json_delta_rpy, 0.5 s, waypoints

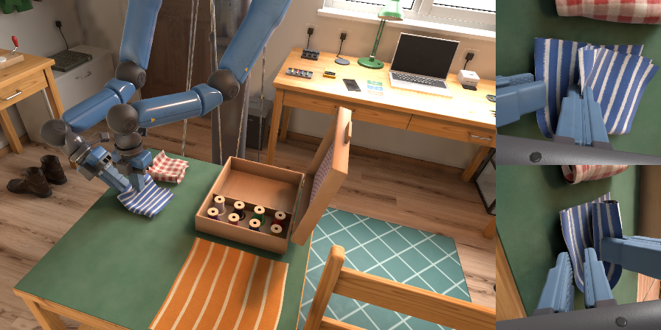R 535 -124 810, -3 77 -64, -6 64 77, 16. L 534 -70 822, -2 3 -100, 3 100 3, 2. Base. Camera 1122 377 1465, -77 -17 -62, -28 96 8

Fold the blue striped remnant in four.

{"right": {"position": {"x": -0.1, "y": -38.3, "z": 14.5}, "rotation": {"roll": -1.9, "pitch": 0.6, "yaw": -1.0}}, "left": {"position": {"x": -1.0, "y": -11.2, "z": -4.7}, "rotation": {"roll": 7.2, "pitch": -1.0, "yaw": 2.0}, "grip": 0.03}, "base": {"forward": -0.1, "left": 0.0, "turn_left": 0.0}}
